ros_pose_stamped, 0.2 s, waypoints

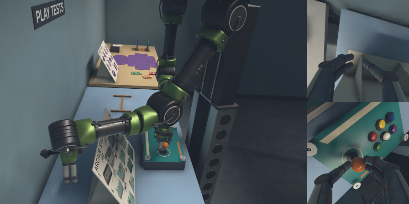R 180 96 107, -27 -27 -93, -65 -66 38, 28, tips 0 -23 145, 12 22 146, -12 22 147. L 610 294 191, 0 0 -100, -8 -100 0, 18, tips 0 18 145, 12 -17 146, -12 -17 146. Base. Camera 577 943 820, -31 -83 -46, -95 31 8
right_pose: {position: {x: 0.1796, y: 0.0959, z: 0.1070}, orientation: {x: 0.907, y: -0.375, z: -0.076, w: 0.178}}
right_gripper: {position: 0.0282}
right_thumb: {thumb_x: 0.0000, thumb_y: -0.0234, thumb_z: 0.1455}
right_index: {index_x: 0.0115, index_y: 0.0219, index_z: 0.1464}
right_middle: {middle_x: -0.0115, middle_y: 0.0218, middle_z: 0.1470}
left_pose: {position: {x: 0.6101, y: 0.2935, z: 0.1914}, orientation: {x: -0.999, y: 0.042, z: 0.002, w: 0.000}}
left_gripper: {position: 0.0183}
left_thumb: {thumb_x: 0.0000, thumb_y: 0.0181, thumb_z: 0.1452}
left_index: {index_x: 0.0115, index_y: -0.0175, index_z: 0.1465}
left_middle: {middle_x: -0.0115, middle_y: -0.0173, middle_z: 0.1465}
base: {forward: 0.0000, left: 0.0000, turn_left: 0.000}

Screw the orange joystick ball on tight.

right_pose: {position: {x: 0.1798, y: 0.0942, z: 0.1065}, orientation: {x: 0.754, y: -0.629, z: -0.121, w: 0.149}}
right_gripper: {position: 0.0119}
right_thumb: {thumb_x: 0.0000, thumb_y: -0.0150, thumb_z: 0.1435}
right_index: {index_x: 0.0115, index_y: 0.0150, index_z: 0.1447}
right_middle: {middle_x: -0.0115, middle_y: 0.0170, middle_z: 0.1452}
left_pose: {position: {x: 0.6101, y: 0.2934, z: 0.1914}, orientation: {x: -0.999, y: 0.042, z: 0.002, w: 0.001}}
left_gripper: {position: 0.0181}
left_thumb: {thumb_x: 0.0000, thumb_y: 0.0177, thumb_z: 0.1451}
left_index: {index_x: 0.0115, index_y: -0.0176, index_z: 0.1464}
left_middle: {middle_x: -0.0115, middle_y: -0.0169, middle_z: 0.1464}
